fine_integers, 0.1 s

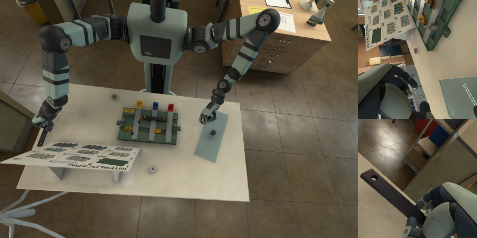R 501 -499 33, 17 1 -98, -1 -100 -1, 8, tips 14 24 91, 15 52 92, 5 37 55, -8 34 49. L 431 301 127, 57 30 -77, -47 88 0, 18, tips 14 -18 91, 14 -61 92, 5 -36 62, -8 -34 55. Base. Camera 786 62 923, -41 10 -91, -5 99 13
50143,-49855,3285,-31229,185,-2749,795,1416,2402,9063,1478,5220,9181,536,3693,5452,-833,3395,4899,43112,30128,12702,-5985,23844,2140,1774,1371,-1823,9058,1384,-6089,9156,536,-3626,6203,-832,-3383,5521,0,0,0

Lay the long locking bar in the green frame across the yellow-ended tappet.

47925,-48578,8321,-31206,-223,-2732,0,1507,3325,8632,1685,4145,8608,536,3794,5282,-833,3497,4726,43004,30172,12742,-5986,23831,2128,1792,1370,-1829,9058,1386,-6093,9152,536,-3627,6214,-835,-3384,5497,2,9,2
